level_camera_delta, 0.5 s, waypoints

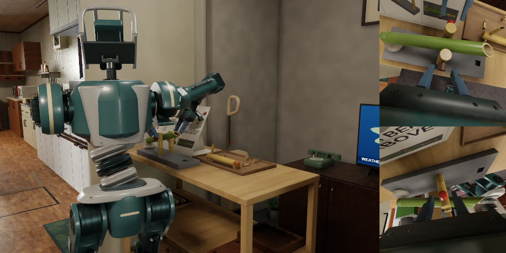R -66 289 1716, -45 79 -41, 61 -6 -79, 42. L -191 290 1619, 44 85 28, 60 -5 -80, 40. Base. Camera 433, 0 15 99, 100 1 0

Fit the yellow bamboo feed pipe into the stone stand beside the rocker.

R533478496503525470504 L473447456501500500500 B500500500
